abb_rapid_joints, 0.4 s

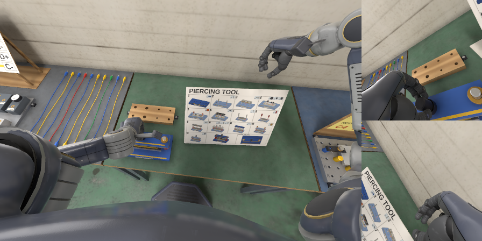R joints 51 66 -52 100 66 -91 2, 513 -219 394, 0 0 -100, 87 50 0, 17, tips 15 31 125, 23 63 125, 6 63 125, -10 40 66, -21 39 60. L joints 86 55 -139 129 -4 -78 85, 328 214 156, 0 0 -100, -96 -28 0, 18, tips 16 -30 124, 24 -62 125, 6 -63 125, -9 -40 64, -21 -39 58. Torso joints 782. Base. Head 8 62. Camera 97 9 764, 46 7 -88, 14 -99 0
T_ROB_R: MoveAbsJ [51.1,66.1,-52.4,100.2,65.9,-91.4,2.4], vmax, fine, tool0;
T_ROB_R: g_MoveTo 17.0;
T_ROB_R: Set_thumb [15.1,31.0,124.6];
T_ROB_R: Set_index [23.5,62.9,125.5];
T_ROB_R: Set_middle [6.4,63.1,124.9];
T_ROB_R: Set_ring [-9.8,40.4,65.9];
T_ROB_R: Set_little [-21.2,38.9,59.6];
T_ROB_L: MoveAbsJ [86.4,55.4,-138.8,128.8,-4.4,-77.6,85.4], vmax, fine, tool0;
T_ROB_L: g_MoveTo 18.1;
T_ROB_L: Set_thumb [16.1,-29.8,124.0];
T_ROB_L: Set_index [23.7,-62.5,125.0];
T_ROB_L: Set_middle [6.4,-63.2,125.1];
T_ROB_L: Set_ring [-9.5,-40.2,64.0];
T_ROB_L: Set_little [-21.1,-39.4,57.7];
Set_torso [782.3];
Set_base [0.0,0.0,0.0];
Set_head [8.0,61.9];

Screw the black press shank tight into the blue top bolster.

T_ROB_R: g_MoveTo 17.1;
T_ROB_R: Set_thumb [15.2,31.1,124.8];
T_ROB_R: Set_index [23.6,62.3,125.6];
T_ROB_R: Set_middle [6.4,63.3,125.0];
T_ROB_R: Set_ring [-10.2,40.4,65.8];
T_ROB_R: Set_little [-21.0,38.8,60.0];
T_ROB_L: MoveAbsJ [86.5,63.2,-139.4,129.2,-1.1,-65.4,80.3], vmax, fine, tool0;
T_ROB_L: g_MoveTo 3.1;
T_ROB_L: Set_thumb [15.4,-43.3,120.1];
T_ROB_L: Set_index [23.0,-56.8,123.0];
T_ROB_L: Set_middle [6.4,-57.4,122.5];
T_ROB_L: Set_ring [-9.4,-40.1,60.1];
T_ROB_L: Set_little [-20.1,-40.0,54.9];
